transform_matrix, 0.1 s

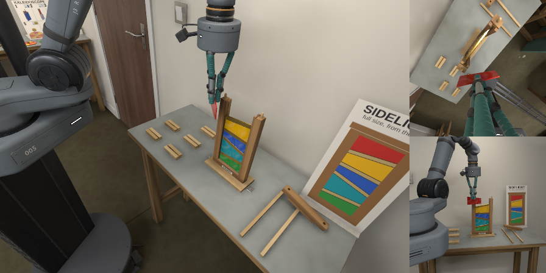R 486 294 300, 3 -1 -100, 81 -58 3, 8. Base. Camera 627 -220 591, -23 74 -63, 94 34 7
matrix: 0.585 0.811 0.029 0.486 0.811 -0.585 -0.008 0.294 0.010 0.028 -1.000 0.300; gripper: 0.008
base: 0.000 0.000 0.000

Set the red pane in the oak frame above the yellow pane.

matrix: 0.269 0.963 0.013 0.512 0.963 -0.269 0.000 0.289 0.004 0.013 -1.000 0.329; gripper: 0.005
